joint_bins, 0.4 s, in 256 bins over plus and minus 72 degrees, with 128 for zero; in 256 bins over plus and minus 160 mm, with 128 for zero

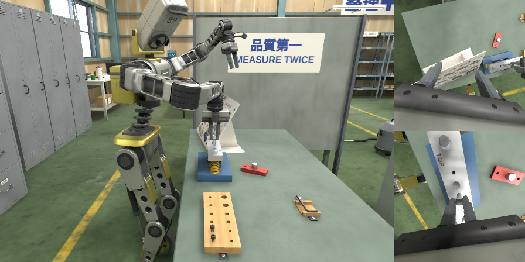R joints 82 38 -91 119 -99 88 -18, 355 -108 160, 0 0 -100, 99 16 0, 17. L joints 118 60 -81 107 -75 103 34, 415 254 439, 28 -9 -96, -30 -96 1, 74. Torso joints 465. Base. Camera 463 -1130 509, -17 94 -30, 98 18 0

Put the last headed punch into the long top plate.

126 128 127 127 125 126 128 0 128 128 128 128 128 128 128 171 128 128 128 128
